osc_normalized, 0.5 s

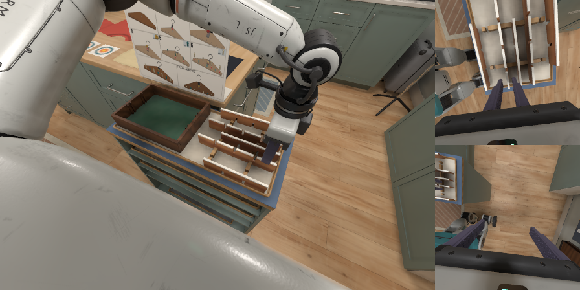R 320 -377 320, 0 0 -100, 0 -100 0, 128. L 414 10 84, 0 0 -100, 100 -2 0, 26. Base. Head 26 54. Camera 136 32 460, 53 26 -81, 43 -90 0

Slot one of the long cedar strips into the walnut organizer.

[0.000, 0.000, 0.000, 0.000, 0.000, 0.000, -1.00, 0.003, 0.001, -0.188, 0.002, 0.000, -0.013, 0.59, 0.000, 0.000, 0.000, 0.000, 0.000]
